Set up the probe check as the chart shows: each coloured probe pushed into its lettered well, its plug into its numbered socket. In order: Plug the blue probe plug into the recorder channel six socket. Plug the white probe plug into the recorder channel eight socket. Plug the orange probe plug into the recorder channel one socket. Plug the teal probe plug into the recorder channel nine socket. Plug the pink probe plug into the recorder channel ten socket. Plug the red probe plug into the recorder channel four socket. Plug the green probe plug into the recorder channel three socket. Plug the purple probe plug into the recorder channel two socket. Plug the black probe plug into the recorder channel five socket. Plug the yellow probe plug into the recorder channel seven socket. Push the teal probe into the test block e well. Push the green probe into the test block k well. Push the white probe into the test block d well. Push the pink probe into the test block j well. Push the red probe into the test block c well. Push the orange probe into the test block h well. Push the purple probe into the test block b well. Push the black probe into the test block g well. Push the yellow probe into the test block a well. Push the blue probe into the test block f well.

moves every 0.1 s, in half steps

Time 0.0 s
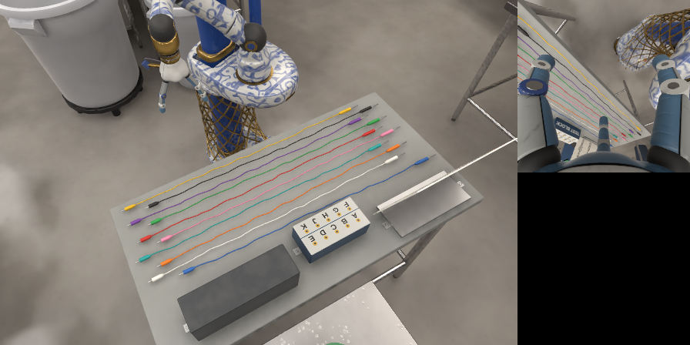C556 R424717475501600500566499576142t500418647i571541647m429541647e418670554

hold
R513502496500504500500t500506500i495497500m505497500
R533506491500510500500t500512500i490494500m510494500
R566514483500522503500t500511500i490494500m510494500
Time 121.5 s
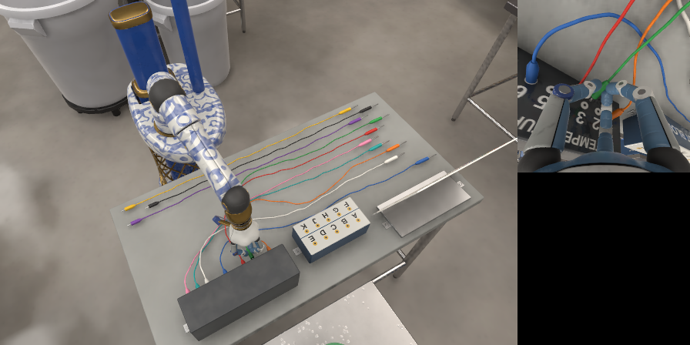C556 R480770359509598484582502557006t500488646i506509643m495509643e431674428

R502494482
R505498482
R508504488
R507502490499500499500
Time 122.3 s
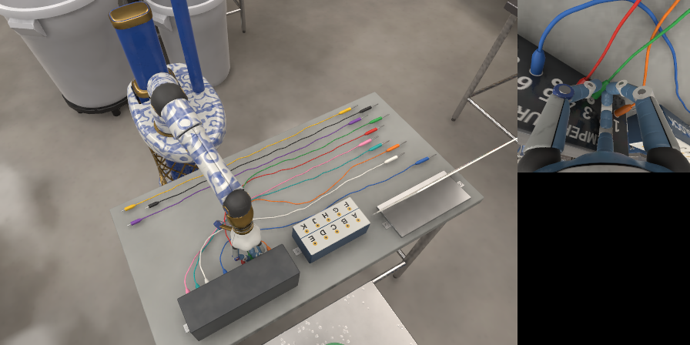C556 R481769354509598482581503558006t500488645i507509643m496509643e432676426

R501494499497500497500t500525484i475481477m522480478
R501490499494500497500t500527482i473480474m524479475
R500486497493500495500t500528481i472479473
R502488496492500494500m524479474
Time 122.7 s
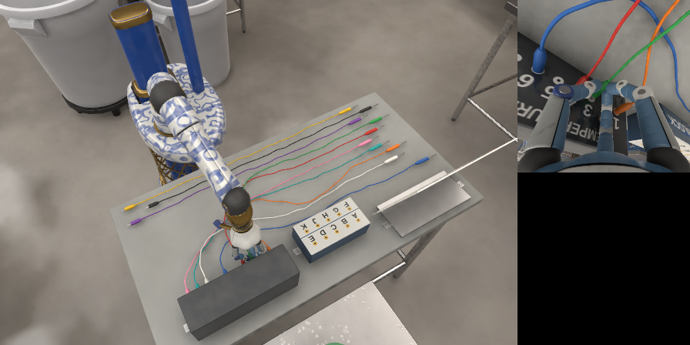C556 R481768354511597479581503558006t500488645i506509643m496509643e431674427

R503490494490500495500
R505494493490500495500i473479474
R506494492
R505498493m524479475
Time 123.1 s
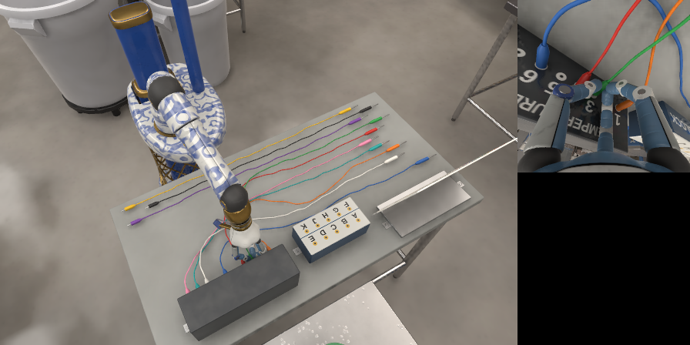C556 R481767353513596474582504558005t500488645i507508643m497509643e430672428

R503498494497500497500
R503498497
R501498499
hold
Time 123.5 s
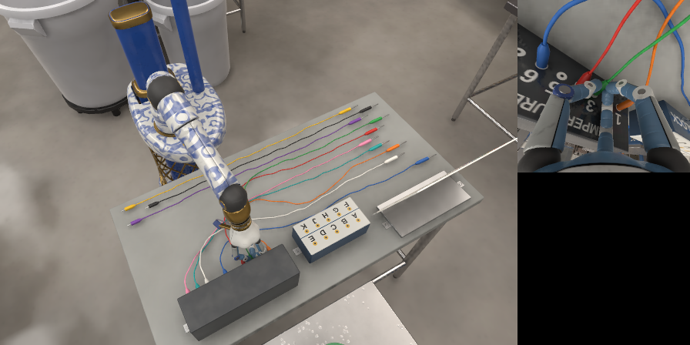C556 R482767353514595474582504558005t500488645i507508644m497509643e430672428

hold
Rt500522487i478484482m519485483
R501500499t500508496i492494495m507494495
Rt500499500i501500500m499500500
Rt500499500i501500500m499501500
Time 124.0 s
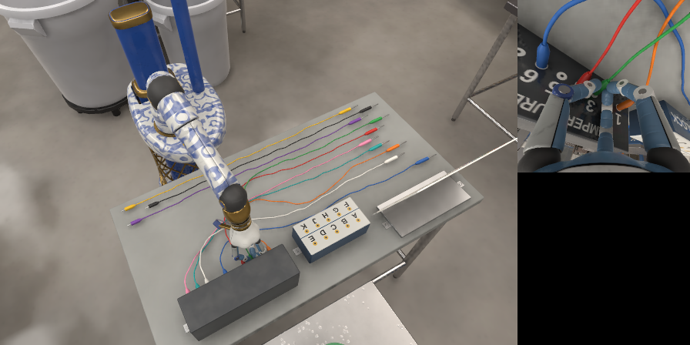C556 R482767353514595473582504558008t500487646i509509644m495509643e430672429

Rt500498500i501500500m499501500
Rt500498500i501500500m499502500
Rt500496500i503501500m498502500
hold
Rm498501500
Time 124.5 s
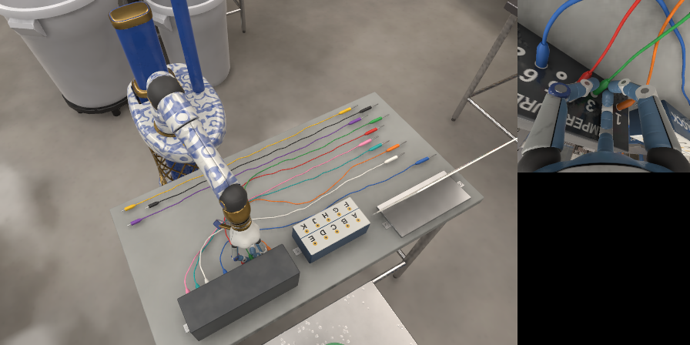C556 R482767353515595473582504558014t500483646i511511644m494511643e430672428

Rm498501500
hold
R501500501499500501500m497501500
R503504503490502495500
R504508507482502489500
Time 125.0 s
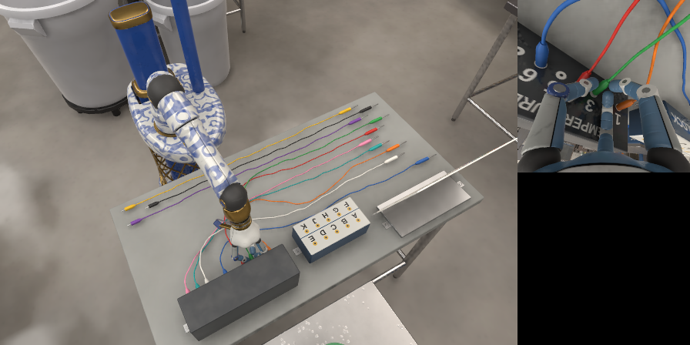C556 R482768353516594470582504557016t500482646i512511644m492512643e430671430

R503504506486502491500i499499500
hold
R500500500499500499500
Rt500499500i503498502m493497503
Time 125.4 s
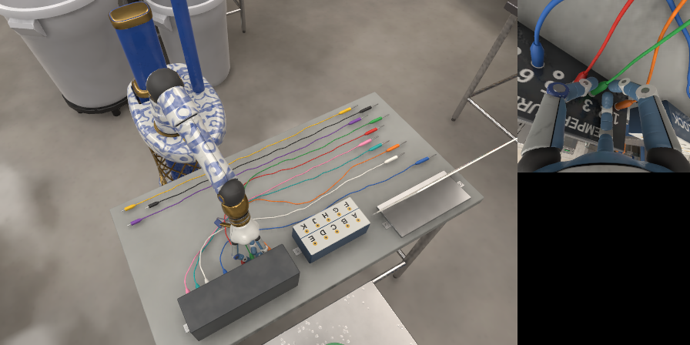C556 R483768354519591464582505556017t500482646i511510644m491512643e430669432

Rt500499501i501497503m495496504
Ri500497502m496496503
Ri497497500m501497501
Ri495497500m504497500
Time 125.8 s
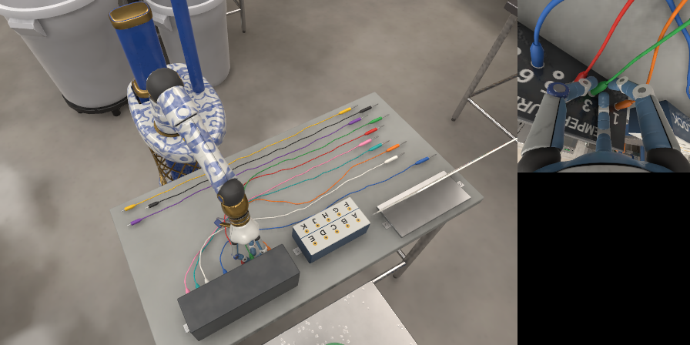C556 R483768354520591464582505557017t500481647i512507647m486508646e430668432

Ri495497500
Ri500499500m504498500
Ri501500499m504498500
R499500499m504497500
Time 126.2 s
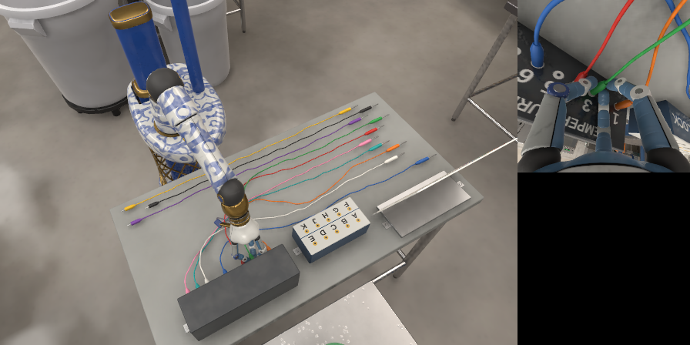C556 R483768354520591464582505557013t500480647i511506647m490506647e430668432

Rt500502499i497498499m501499499
Rt500514494i483490490m514491490
Rt500525486i471483477m527484477
Rt500531480i466479467m533480468
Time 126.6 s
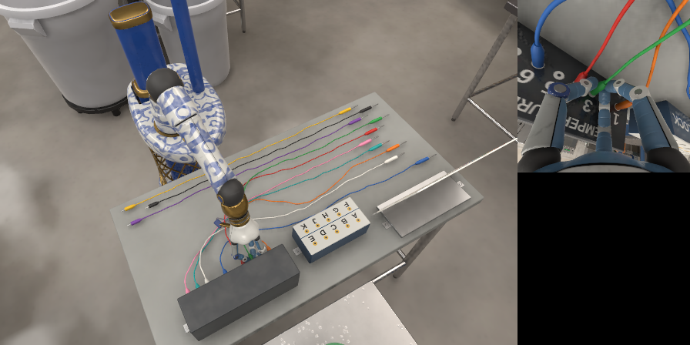C556 R482768354520591464582505557006t500482646i507505645m495505644e430669432

R501498499i469479469m529481472
R504496499t500530480i469479470m528481473
R509496495m527481473
R510496490t500529481
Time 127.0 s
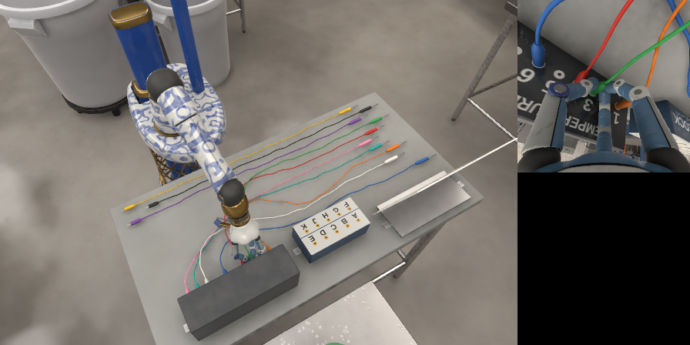C556 R483768353519591464583505556005t500483646i506505645m496504644e430669431

R512496486
R513498485m526480474
R513498485i468480469m528481472
hold
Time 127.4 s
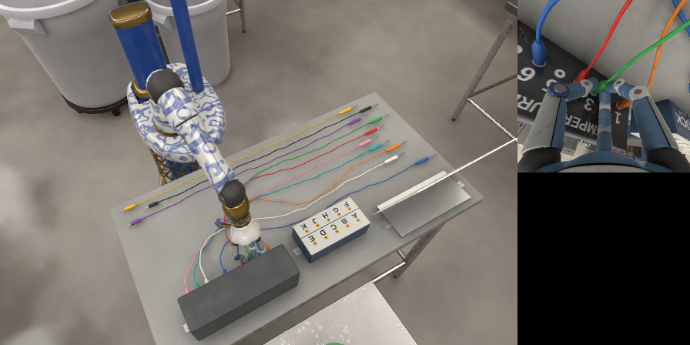C556 R483768353519592465583505556004t500483646i507505645m497504643e431670431

hold
R512498489
hold
R513498491
R514498492
hold
R516498491
hold
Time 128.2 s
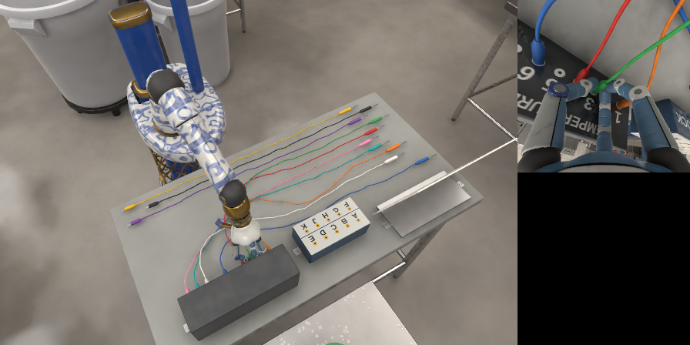C556 R483768353518592465583505556004t500483646i507505645m498504643e431670431

R516498491
hold
hold
R516498494
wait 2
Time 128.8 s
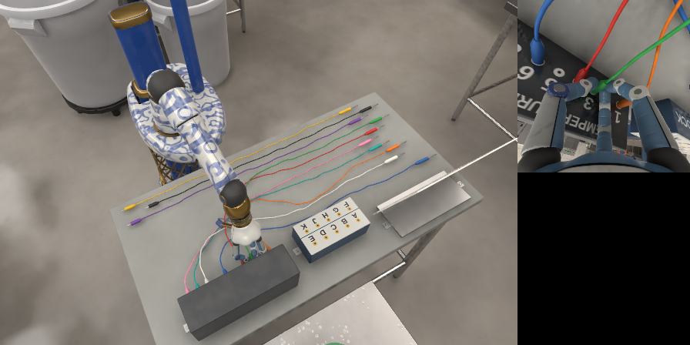C556 R483768353518592465583505555004t500482646i507505645m498504643e431670431

R517498492
hold
hold
R510498496t500524487i473484478m521486481
R504498499496496498500t500508496i490494494m508495494
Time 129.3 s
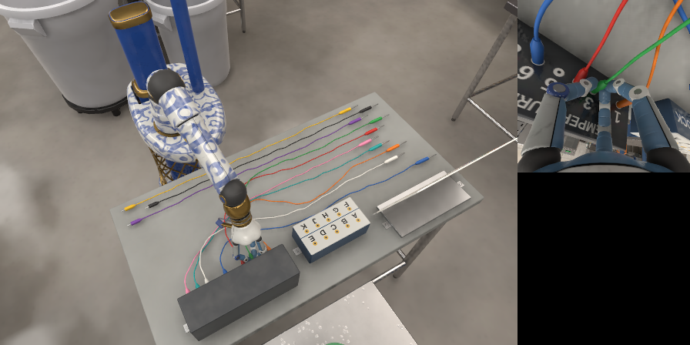C556 R483768353519592464583505556005t500482646i507505645m497504643e431670431

R499498501t500499500i501500500m500501500
R494498503497498497500t500499500i501500500m499501500
Rt500499500i501501500m499501500
Rt500499499i501500499m499501499
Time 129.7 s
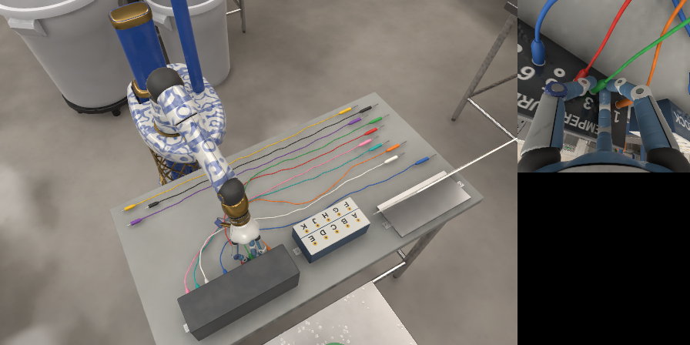C556 R483768353520591463583505556010t500479646i510507646m495505644e430668432

Rt500498499i502501499m498501499
hold
hold
Rt500500501
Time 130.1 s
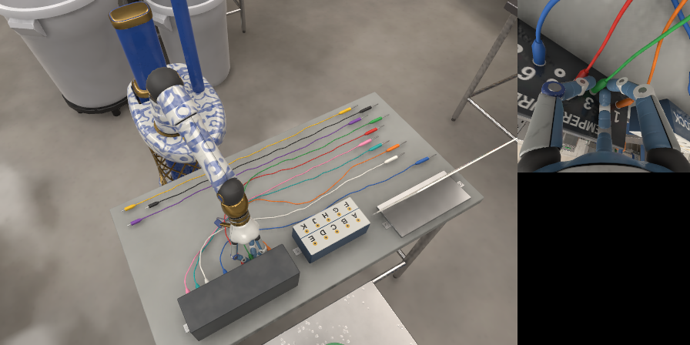C556 R483768353520591463582505556013t500478645i511507645m494506643e430668432

R499500501t500501501
R496500501501500501500i500499500
R496502501503500503500
R497502500
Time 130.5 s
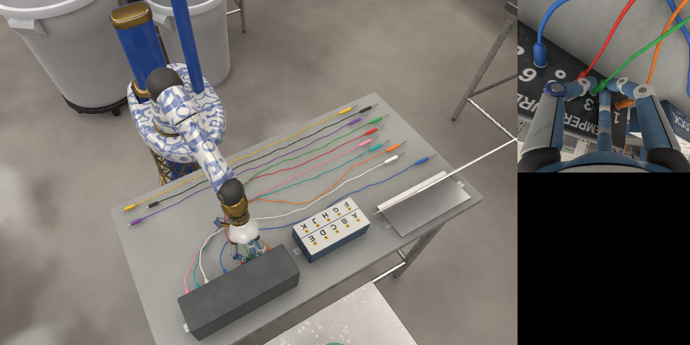C556 R482768354519591464582505556012t500480646i511507645m493506643e430668432

Rt500499500
Rt500498500
Rt500503501i502501501m497500504
hold
Rm498499503
Rt500503500m497500501
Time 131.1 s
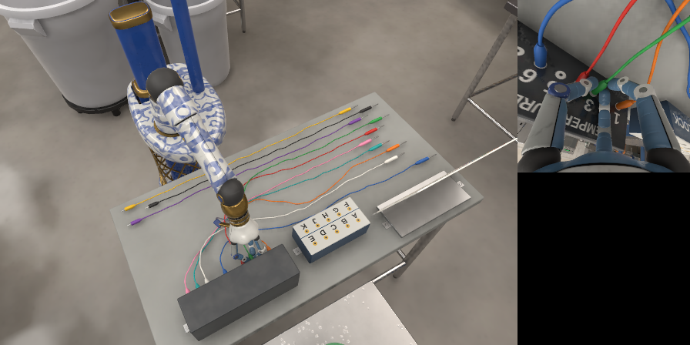C556 R482768353519591464582505556014t500482647i513508646m491507646e430668432

Rt500511495i487492493m513491492
Rt500522488i474484481m526484479
Rt500529480i466479469m534479467
Ri471480473m528480471
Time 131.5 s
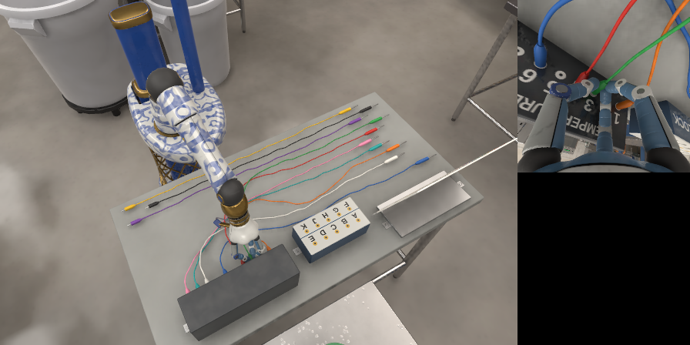C556 R482768353519591464582505556005t500484646i507507644m497506644e430668432

Rt500530480m528480471
R504498499t500529481
R506498497
R509498495
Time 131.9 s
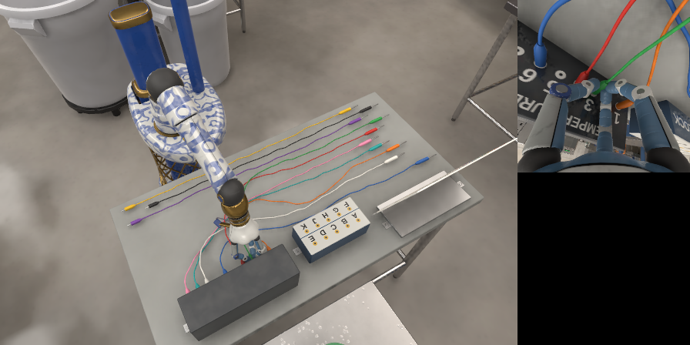C556 R482768353519592464583505556005t500485645i507507644m497506644e430669432

R510498490
R512498486
R512498486
Ri471479473
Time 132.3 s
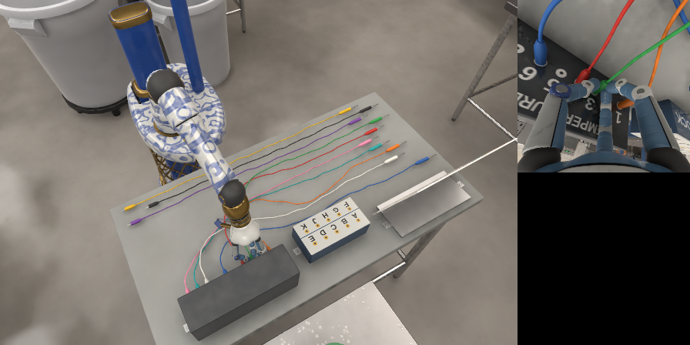C556 R483768352518592464583505556005t500485645i508507644m498506644e431670431

hold
hold
R503498500t500522487i477483482m522484480
R498498504497498497500t500508496i492493495m508494494
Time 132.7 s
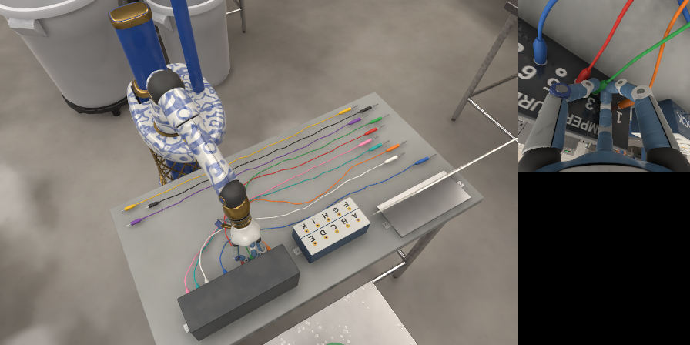C556 R483768352518592464583505556005t500485645i508507644m497506644e431670431

R495498507t500499500i501500500m500501500
R494498508t500499500i501501500m499501500
R494500508499500499500t500499500i502501500
Rt500498499m499501499
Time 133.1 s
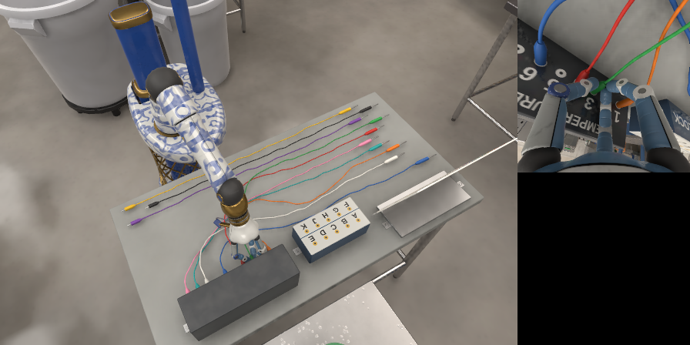C556 R482767353520591463582505556010t500483646i510508645m495507645e430668432

Rt500497499i502501499m498501499
Rm498502499
Rt500499501i504501501m494502501
Ri505501502m491502502
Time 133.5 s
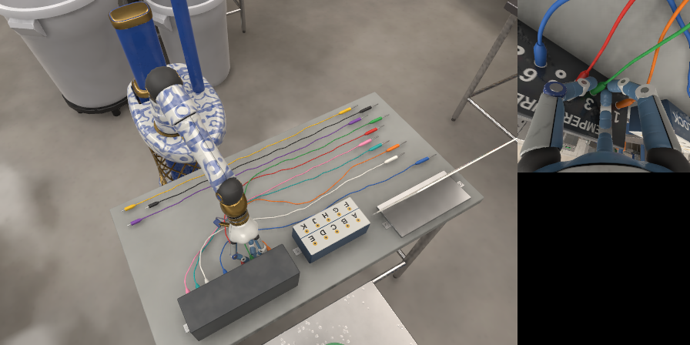C556 R482768354520591463583505556015t500480645i511509644m493509644e429668432

R497496503i505501502m491502502
R488478517501504501500i504501501m494501502
R478460532503512500500m496501502
R455456542508524500500m498500501
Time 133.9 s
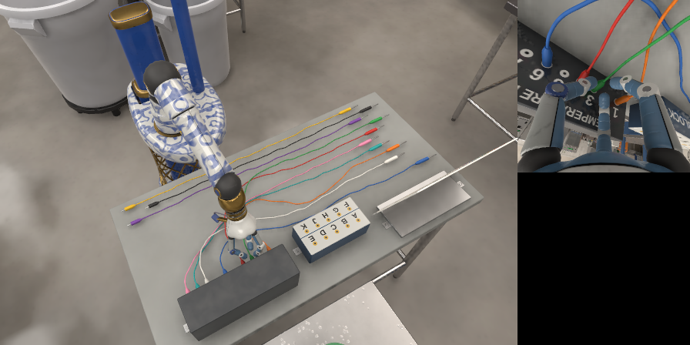C556 R481765356519591463584505555022t500480646i516510646m484510646e428664436

R432464544513536499500t500497500i503502500m496501500
R414480542516546499500m497501500
R404492537517552501500
R401498534518554502500
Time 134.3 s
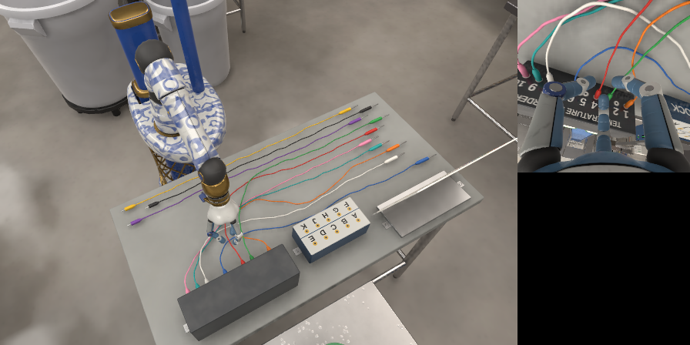C556 R463759366509594467597499525029t500478646i519512646m481511647e424655445

R400498533520554501500
R400498533520554501500
R400498533520554501500
R398498534517552501500
